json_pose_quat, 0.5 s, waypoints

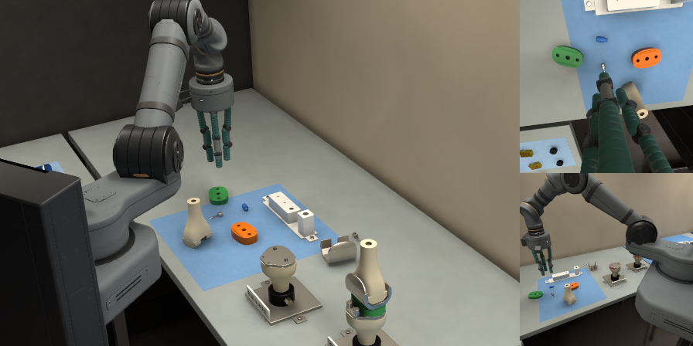R 639 117 160, 1 -1 -100, 7 -100 1, 29. Base. Camera -870 -928 1081, 75 46 -47, 50 -86 -5
{"arm": {"position": [0.639, 0.117, 0.160], "rotation": [0.005, 0.999, 0.035, 0.007], "gripper": 0.029}, "base": [0.000, 0.000, 0.000]}

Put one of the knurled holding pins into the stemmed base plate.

{"arm": {"position": [0.638, 0.116, 0.046], "rotation": [-0.002, 0.999, 0.036, -0.002]}}
